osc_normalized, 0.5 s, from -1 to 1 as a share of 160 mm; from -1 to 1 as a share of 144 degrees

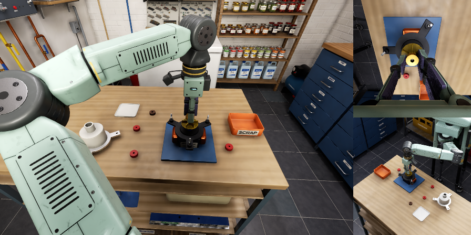R 632 -148 138, 0 0 -100, 97 -26 0, 26. Base. Camera 239 -18 474, 75 -16 -65, -21 -98 0

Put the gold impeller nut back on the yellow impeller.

[0.001, 0.004, -0.001, 0.000, 0.000, -0.447, 0.72, 0.000, 0.000, 0.000]
